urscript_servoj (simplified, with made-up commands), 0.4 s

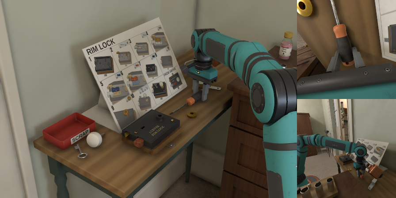R joints 13 25 78 0 77 55, 878 -190 17, 0 0 -100, 93 36 0, 32. Base. Camera -200 497 725, 79 -35 -50, -40 -92 1
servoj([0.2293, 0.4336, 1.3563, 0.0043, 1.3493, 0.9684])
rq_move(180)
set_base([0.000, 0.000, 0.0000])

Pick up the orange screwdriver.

servoj([0.2229, 0.4180, 1.3340, -0.0157, 1.3752, 0.9745])
rq_move(202)
set_base([0.000, 0.000, -0.0001])
